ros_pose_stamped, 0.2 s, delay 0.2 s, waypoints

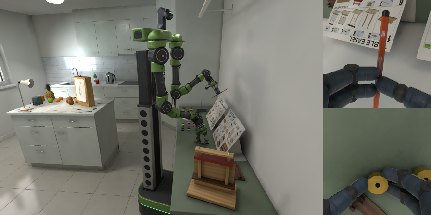R 371 8 820, 0 0 -100, -93 37 0, 20, tips 0 -20 145, 12 16 146, -12 18 146. L 468 301 1193, 58 -43 -69, 10 88 -47, 0, tips 0 7 128, 12 -7 130, -12 -7 130. Base. Camera 583 -1400 1618, -36 88 -32, 93 37 -3
right_pose: {position: {x: 0.3712, y: 0.0083, z: 0.8200}, orientation: {x: -0.559, y: 0.829, z: 0.000, w: 0.001}}
right_gripper: {position: 0.0196}
right_thumb: {thumb_x: 0.0000, thumb_y: -0.0197, thumb_z: 0.1450}
right_index: {index_x: 0.0115, index_y: 0.0158, index_z: 0.1462}
right_middle: {middle_x: -0.0115, middle_y: 0.0184, middle_z: 0.1462}
left_pose: {position: {x: 0.4676, y: 0.3011, z: 1.1933}, orientation: {x: -0.028, y: 0.918, z: -0.246, w: 0.310}}
left_gripper: {position: 0.0000}
left_thumb: {thumb_x: 0.0000, thumb_y: 0.0072, thumb_z: 0.1276}
left_index: {index_x: 0.0115, index_y: -0.0067, index_z: 0.1299}
left_middle: {middle_x: -0.0115, middle_y: -0.0067, middle_z: 0.1299}
base: {forward: 0.0000, left: 0.0000, turn_left: 0.000}

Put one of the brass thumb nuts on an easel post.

right_pose: {position: {x: 0.3710, y: 0.0084, z: 0.8689}, orientation: {x: -0.558, y: 0.828, z: 0.002, w: 0.060}}
right_gripper: {position: 0.0049}
right_thumb: {thumb_x: 0.0000, thumb_y: -0.0141, thumb_z: 0.1430}
right_index: {index_x: 0.0115, index_y: 0.0101, index_z: 0.1442}
right_middle: {middle_x: -0.0115, middle_y: 0.0139, middle_z: 0.1447}
left_pose: {position: {x: 0.4673, y: 0.3004, z: 1.1936}, orientation: {x: -0.023, y: 0.920, z: -0.241, w: 0.308}}
left_thumb: {thumb_x: 0.0000, thumb_y: -0.0010, thumb_z: 0.1255}
left_index: {index_x: 0.0115, index_y: 0.0113, index_z: 0.1115}
left_middle: {middle_x: -0.0115, middle_y: 0.0112, middle_z: 0.1119}
base: {forward: 0.0002, left: 0.0000, turn_left: 0.000}
